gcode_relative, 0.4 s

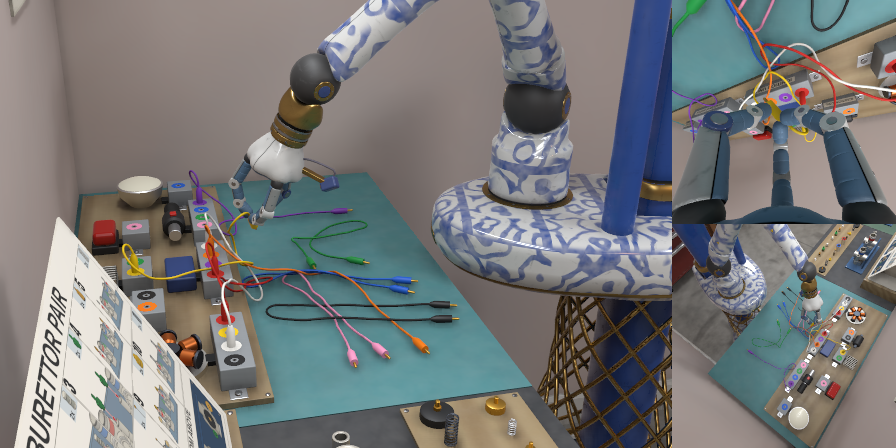R 533 198 958, 42 -9 -90, 59 78 20, 11, tips 0 -25 147, 8 -1 140, -7 -1 140. Base. Camera 351 1390 1476, 4 -91 -41, -100 -4 1

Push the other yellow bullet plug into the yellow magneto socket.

G91 G1 X0.5 Y107.1 Z4.0 A21.2 B-4.2 C-8.3 S16.2
